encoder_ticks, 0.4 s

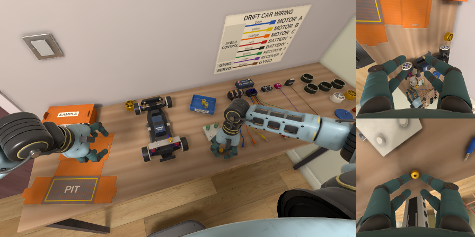R joints 31 65 -59 108 -109 78 -21, 359 -285 28, -16 9 -98, -51 -86 0, 20, tips 18 -18 131, 19 18 131, -19 18 131, -19 -18 131. L joints 48 59 -58 132 -122 76 50, 434 139 202, 37 -26 -89, 88 -22 43, 36, tips 19 26 131, 19 -26 131, -19 -26 132, -19 26 131. Torso joints 764. Base. Head -17 53. Camera 124 -22 656, 58 -18 -80, -29 -96 0
2406,2783,1372,3272,805,2935,1804,20,18,-18,131,19,18,131,-19,18,131,-19,-18,131,2599,2723,1393,3550,665,2914,2613,36,19,26,131,19,-26,131,-19,-26,132,-19,26,131,764,0,0,2048,1853,2648

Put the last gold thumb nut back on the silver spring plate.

2400,2773,1366,3256,795,2923,1800,8,18,-12,131,19,11,131,-19,12,131,-19,-10,131,2599,2723,1393,3550,665,2914,2613,36,19,26,131,19,-26,131,-19,-26,132,-19,27,131,764,0,0,2048,1853,2647
